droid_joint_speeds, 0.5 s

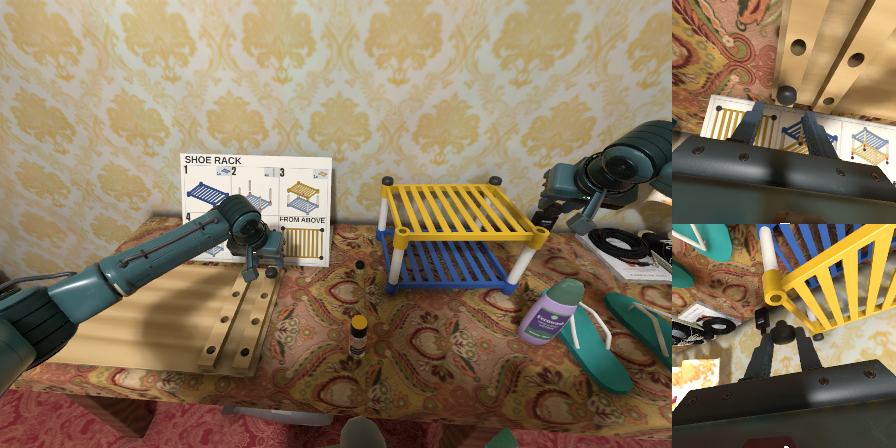R joints 78 61 -68 94 56 -74 50, 603 -393 267, 62 -18 -77, 29 96 1, 30. L joints 57 37 -62 87 50 -78 41, 581 211 83, 37 -1 -93, 3 100 0, 52. Torso joints 121. Base. Camera 116 7 563, 80 6 -60, 8 -100 0

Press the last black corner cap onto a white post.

[0.00, 0.00, 0.00, 0.00, 0.00, 0.00, 0.00, 1.00, -0.07, -0.09, -0.03, -0.23, -0.07, 0.18, -0.08, 0.53, 0.000, 0.000, 0.000, 0.000]
